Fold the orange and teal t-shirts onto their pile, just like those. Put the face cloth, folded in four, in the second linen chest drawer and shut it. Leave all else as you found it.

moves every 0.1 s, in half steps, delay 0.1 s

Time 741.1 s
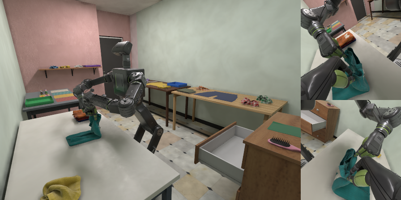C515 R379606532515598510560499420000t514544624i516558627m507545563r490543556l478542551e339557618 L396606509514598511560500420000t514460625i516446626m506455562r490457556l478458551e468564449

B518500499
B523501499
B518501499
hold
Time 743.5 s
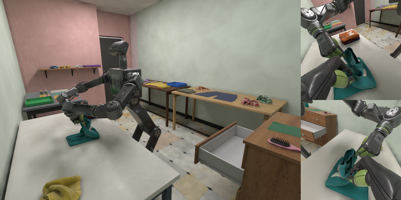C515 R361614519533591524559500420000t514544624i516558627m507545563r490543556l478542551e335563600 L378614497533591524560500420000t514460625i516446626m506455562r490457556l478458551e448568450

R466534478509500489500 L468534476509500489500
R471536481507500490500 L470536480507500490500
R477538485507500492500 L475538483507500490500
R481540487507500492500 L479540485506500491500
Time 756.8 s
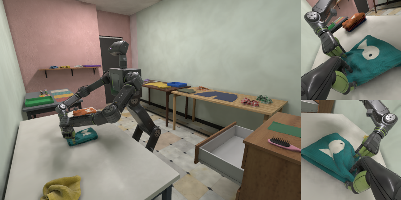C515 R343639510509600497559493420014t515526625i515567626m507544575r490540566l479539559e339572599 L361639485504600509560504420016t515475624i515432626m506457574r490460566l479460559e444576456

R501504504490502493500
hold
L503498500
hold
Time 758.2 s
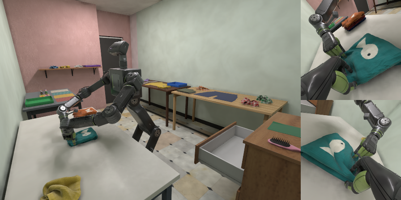C515 R343642510513599491558485420014t515526625i515567625m507544575r490540566l479539559e341575601 L361642485504600509560505420016t515475624i516432626m506457574r490460566l479460559e444577457

L502506499500500500500i499500499
hold
R502508503i499500500 L503506500
L503506500t500499500
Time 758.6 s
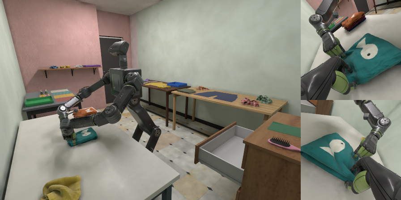C515 R343642510513599491558485420014t515526625i515567625m507544575r490540566l479539559e341575600 L361642485504600509560505420015t515475624i515432625m506457574r490460566l479460559e444578458

Lt501494499i501504500m500500499r500500499
Lt501489498i501509499m500500497r500500497l500500498
Lt501486497i502512497
Rt501500500 Lt500491498i501510498m500500497r500500497l501500497
Lt500496499i500505499m500500497r500500497
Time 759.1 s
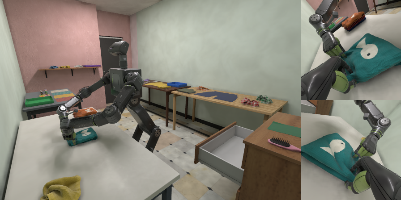C515 R343642510513599491558485420014t515526625i515567625m507544575r490540566l479539559e341575600 L361642485504600509560505420009t516469623i516435625m507457572r490460564l479460558e444578458

Lt500501500i500502500m500500497r500500497l501500498
Li500501500m500500497r500500497l500500498
Rt500505500i500495500 Lt500492498i501509498r500499498l500499499
R503508500 L502506499t502479493i503521492l500499499
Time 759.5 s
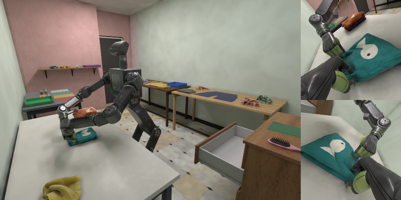C515 R343642510513599491558485420014t515526624i515568625m507544575r490540566l479539559e341575600 L361642485504600509560505420005t516467623i516437624m507456568r490460560l479460555e444578458

R504508499t500505500i501494500 Lt504468485i506533484m500499498r500499499l500499499
Rt500505500i501493500 L503506500t504471485m500499498r500499498l500499498
R504508502t500505500i500498500 L503506500i506530485m500499497
R504508502t500505499 Lt503472486r499499498l500499498
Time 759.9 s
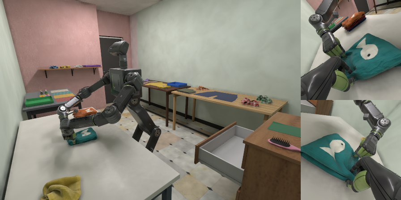C515 R343642510513599491558485420008t515531625i515564626m507544575r490540566l479539559e341576600 L361642485504600509560505420000t516460621i516442623m507456566r490459559l479459553e443578458

Rt500506499 L503506500t503471485i506531483
R503510500t500506500 Li506531483m500500499r500499499
L503508500t503470484i506532483r500499499
R504508499t500506500
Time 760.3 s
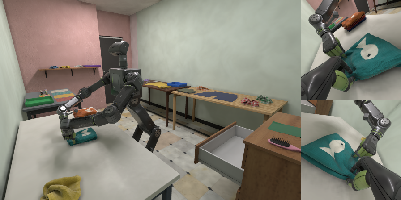C515 R343642510513599490558485420004t515535625i515564626m507544575r490540566l479539559e341576600 L361642486504600509560505420000t516460622i516442624m507455564r490458557l478458551e443578458

Rt500508499 L501506502
Rt500509499 Lt503469484i506532482
R504508502t501509499
Rt501506499i500498499 L504506502i506532482
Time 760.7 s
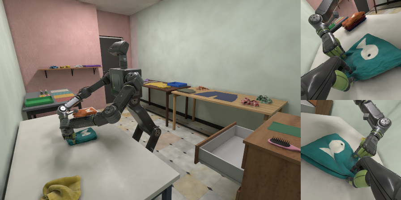C515 R343642509513599491558485420000t514539625i515564626m507544575r490540566l479539559e341576599 L361642486504600509560505420000t517460622i517443624m507455563r490458556l478458551e443578458

Rt503516493i503483495m500500498r500500499l500500499
R504508502t504529485i505470487m500500497r500500497l500500497 Lt503468483
Rt506537477i508461479m500500497
Rt505535479m500500497r500500497l501501497 Li507533481
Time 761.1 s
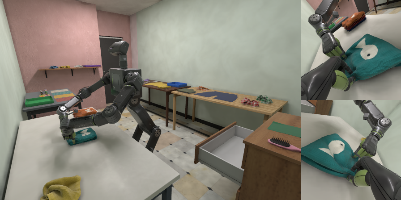C515 R344642509513599490558485420000t515545624i516562626m507544573r490540565l478540558e341576599 L361642486504600509560505420000t517460622i516443624m507455563r490458556l478458551e443578458

Rm500500497r500500497
Ri507462480m500500497l501501498
Rm500500497r500500497l500500498
R504502505501498504500m500500497l500500498 L504498502498500501500
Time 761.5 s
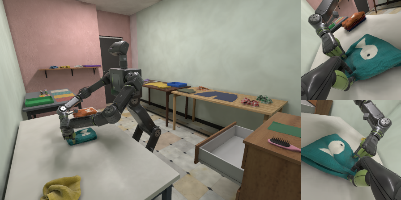C515 R344642509513599490558485420000t515546624i516562625m507544569r490540561l479541555e341576599 L361642486504600509560505420000t516460622i516443624m507455563r490458556l478458551e443578458

R509488509500498510500m500500497r500501497l500500498 L508484507494500505500
R511472512496500515500m500500497l500501498 L511470509487498509500
R514458512493500518500m500500497r500501498 L514456512485498513500
R517450510491500519500r500501498l500501499 L515450514485500513500
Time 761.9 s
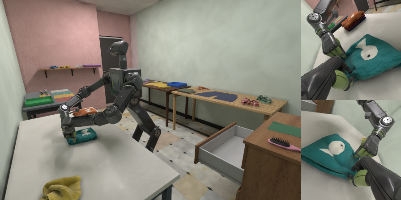C515 R345639510507599489559487420000t515546624i516562625m507544565r490541558l479541552e340574603 L362639486500600504560503420000t516460622i516443624m507455563r490458556l478458551e447577455

R517448510494500519500m500501498 L515450514485500513500
R516452508493500518500r499501499 L514454512488500514500
R513458508493500515500r499502499 L511460509489500513500
R511472505495500511500 L509472506490500507500
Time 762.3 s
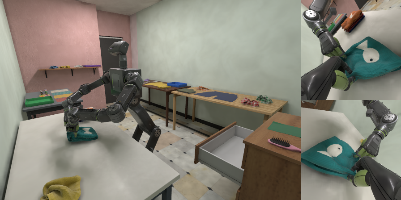C515 R347629511493598484561491421000t515545624i516562625m507545563r490542556l478542551e337568610 L364629489490599494560501420000t516460622i516443624m507455563r490458556l478458551e453573451

R504486502r500501500e495488504 L505486504
hold
hold
hold
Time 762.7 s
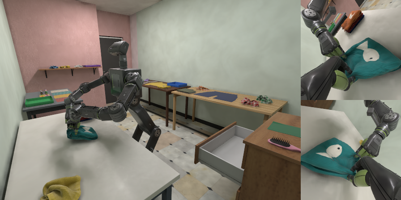C515 R348626512488598482561492421000t515545624i516562625m507545563r490543556l478542551e336566612 L365626489487599490560500420000t516460622i516443624m507455563r490458556l478458551e454571449

hold
hold
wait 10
R504480502498500504500 L504480502498500504500
R506464505496498505500 L505462504496500505500
